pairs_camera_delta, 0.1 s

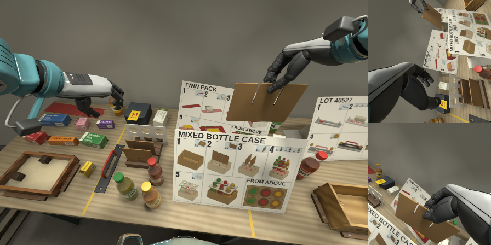R 219 -90 381, -30 64 70, 0 -74 68, 0, tips 15 40 125, 24 54 125, 6 53 126. L -211 -37 409, -16 41 90, -80 49 -36, 40, tips 15 -19 124, 24 -75 125, 6 -74 125. Base. Head 0 48. Camera 649, 0 -67 -74

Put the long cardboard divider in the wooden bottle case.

R: position x=+0 y=+0 z=+0 thumb thumb_x=+1 thumb_y=+10 thumb_z=-3 index index_x=-1 index_y=-4 index_z=-1 middle middle_x=+0 middle_y=-5 middle_z=-3 | L: position x=+0 y=+0 z=+0 grip=-1 thumb thumb_x=+0 thumb_y=+0 thumb_z=+0 index index_x=+0 index_y=+0 index_z=+0 | base forward=-14 left=-62 turn_left=-2.1 | head pan=-0.1 tilt=+0.0
